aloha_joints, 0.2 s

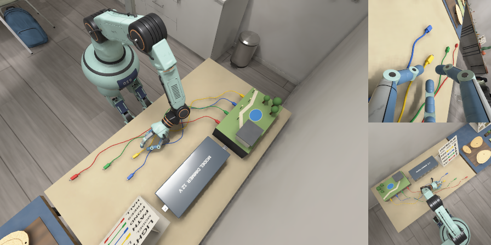R joints 1 53 96 109 -65 35, 458 -220 44, -13 -86 -50, -89 -12 43, 27, tips 0 -21 146, 18 11 147, -18 11 147. Torso joints 280. Base. Camera 760 -341 880, -26 37 -89, 74 67 6
[0.011, 0.930, 1.682, 1.910, -1.139, 0.614, 0.19, 0.000, -0.021, 0.146, 0.018, 0.011, 0.147, -0.018, 0.011, 0.147, 0.280, 0.000, 0.000, 0.000]

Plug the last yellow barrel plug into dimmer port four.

[0.057, 0.939, 1.672, 1.883, -1.120, 0.606, 0.19, 0.000, -0.022, 0.146, 0.019, 0.011, 0.146, -0.018, 0.011, 0.147, 0.280, 0.000, 0.000, 0.000]
